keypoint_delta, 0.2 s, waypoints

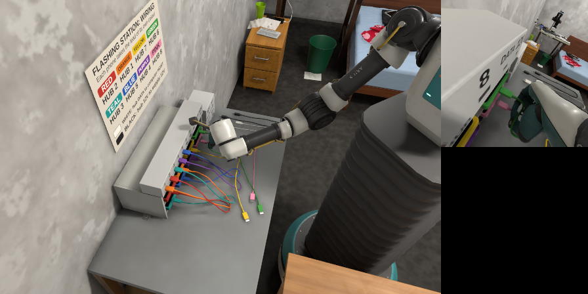R -36 936 814, -28 96 2, 24 5 97, 0, tips 17 39 107, 19 51 108, 7 45 63, -10 43 56, -22 42 51. Base. Camera 1768, 0 76 65, 100 0 0

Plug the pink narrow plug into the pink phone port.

R494497507494497488494500488t503519486i505481484m500500501r500500500l500500500 B500500500
